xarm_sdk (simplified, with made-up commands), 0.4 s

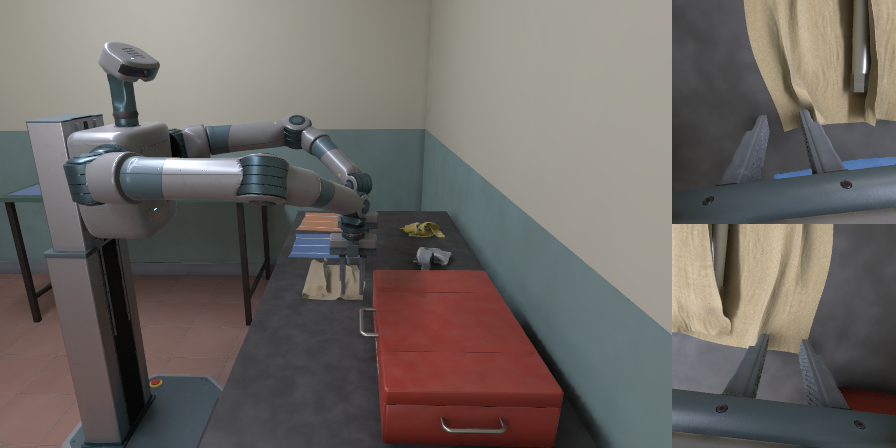R 681 -69 27, -1 4 -100, 100 0 -1, 40. L 695 145 27, -2 -3 -100, -100 0 2, 40. Base. Camera 685 -1274 625, -4 95 -31, 100 4 -1
right.set_servo_cartesian([680.9, -68.9, 27.3, -179.2, -2.0, 89.7])
right.set_gripper_position(266)
left.set_servo_cartesian([695.1, 144.5, 27.3, 179.0, -1.9, -90.1])
left.set_gripper_position(266)
base.move(0.0, 0.0, 0.0)

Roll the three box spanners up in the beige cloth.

right.set_servo_cartesian([678.4, -68.8, 12.2, -179.1, -2.0, 89.7])
left.set_servo_cartesian([692.4, 144.4, 11.8, 178.9, -2.0, -90.0])
base.move(-0.1, 0.1, 0.0)
